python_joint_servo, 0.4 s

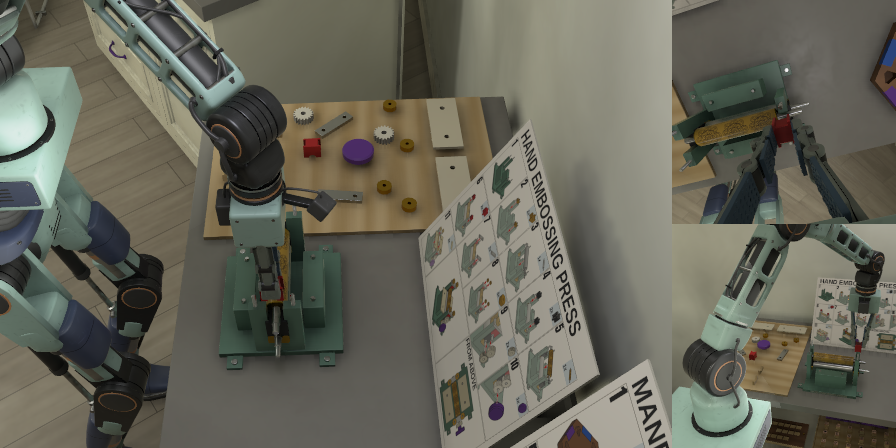R joints 31 33 -7 89 4 58 -39, 467 -312 182, 0 0 -100, 0 -100 0, 21. Torso joints 419. Base. Camera 575 -966 1046, -1 65 -76, 100 -2 -3
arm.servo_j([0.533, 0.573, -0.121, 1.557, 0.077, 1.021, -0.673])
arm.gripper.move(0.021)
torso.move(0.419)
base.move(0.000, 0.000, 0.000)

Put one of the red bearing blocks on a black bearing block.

arm.servo_j([0.537, 0.592, -0.119, 1.572, 0.079, 0.984, -0.678])
arm.gripper.move(0.010)
